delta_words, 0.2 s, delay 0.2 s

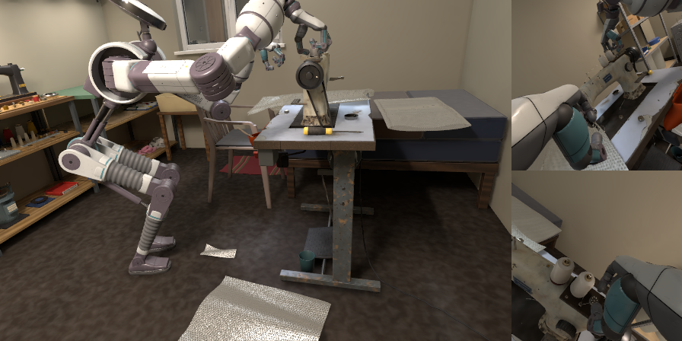R 214 103 1354, 0 100 0, 98 0 -19, 14, tips 24 34 133, 26 83 136, 8 55 93. L 91 183 1756, 26 94 -22, -72 34 61, 14, tips 24 -34 133, 26 -82 135, 8 -55 93. Base. Camera 1132, -3 39 92, 100 8 0

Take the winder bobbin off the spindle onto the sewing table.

R down 3 open 1t500500500i500500500m500500500 L right 0 close 1t500500501i500500500m500500500 B500500500
